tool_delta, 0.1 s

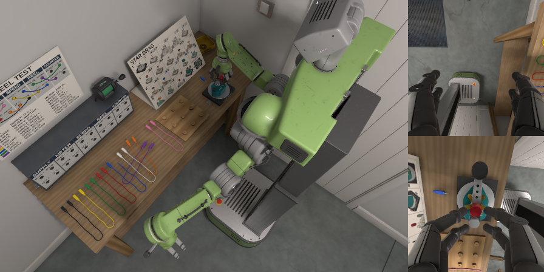R 136 1182 961, 0 100 0, 86 0 -52, 28, tips 19 -22 147, 18 22 146, -18 21 147, -18 -21 146. L -94 1157 165, 0 100 1, -79 -1 62, 126, tips 18 74 147, 18 -74 147, -18 -74 147, -18 74 147. Base. Camera 1309, 4 88 47, 100 -4 0

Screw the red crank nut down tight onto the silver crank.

R503508500500500440499t500500500i500500500m500500500r500499500 L500500500 B500500500
